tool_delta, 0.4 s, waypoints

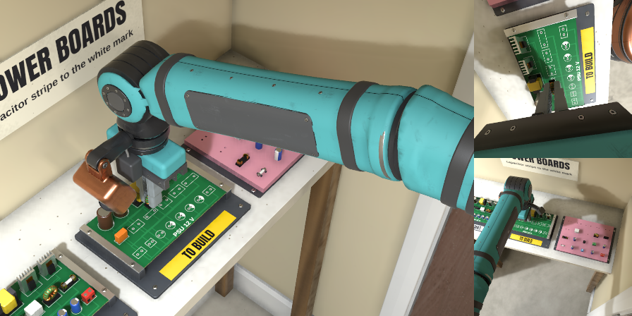R -104 825 690, 1 100 0, 78 0 -63, 7. Camera 873, 2 73 68, 100 -3 0

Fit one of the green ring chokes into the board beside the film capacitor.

R463501512500499500493
